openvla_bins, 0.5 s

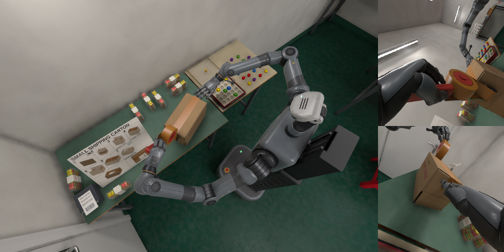R 134 -218 1249, -21 53 82, -81 37 -46, 28, tips 58 103 74, 33 143 97, 6 153 101, -22 145 97. L -151 96 914, -8 -49 87, -48 78 40, 16, tips 17 -27 124, 25 -60 124, 6 -58 121, -13 -56 117. Base. Camera 1968, -2 -40 -92

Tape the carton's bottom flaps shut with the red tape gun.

128 128 128 128 128 128 75 128 128 128 128 128 128 128 128 128 128 128 128 130 127 126 128 128 128 3 128 128 128 128 128 128 128 128 128 128 128 128 128 128 128
